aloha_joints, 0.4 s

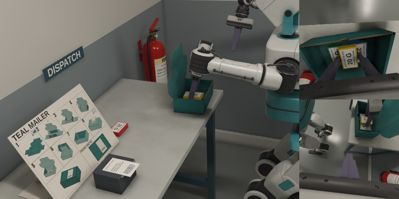R joints 129 80 -105 118 -58 85 -49, 371 -262 986, 12 43 -90, 99 -1 13, 0. L joints 103 16 -103 97 -93 79 -93, 494 32 846, 26 3 -97, -11 99 0, 67. Torso joints 255. Base. Camera -100 1562 1698, 43 -78 -47, -89 -44 -9
[1.806, 0.283, -1.800, 1.685, -1.627, 1.371, -1.620, 0.52, 2.247, 1.390, -1.826, 2.066, -1.013, 1.483, -0.852, 0.00, 0.255, 0.000, 0.000, 0.000]

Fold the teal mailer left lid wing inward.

[1.890, 0.329, -1.716, 1.688, -1.527, 1.450, -1.632, 0.35, 2.174, 1.130, -1.848, 1.722, -0.807, 1.503, -0.456, 0.31, 0.255, 0.000, 0.000, 0.000]
